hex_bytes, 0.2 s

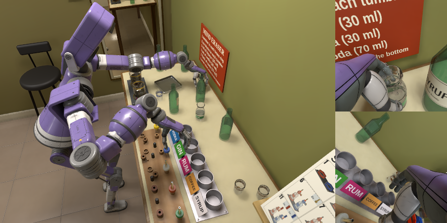R 1 754 588, 2 90 -43, 100 1 7, 64, tips 15 7 124, 21 87 125, 4 86 125, -13 87 121. L 184 898 1191, 12 91 -39, -96 1 -28, 44, tips 15 -12 124, 24 -71 125, 7 -70 125, -10 -43 55. Base. Camera 956, -3 69 73, 100 4 0

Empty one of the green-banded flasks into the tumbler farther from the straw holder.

8008008008008008005398008008008008008008008008008008008007EE80183280080080094A7E698E84D81A72683380B732841800800800800800800
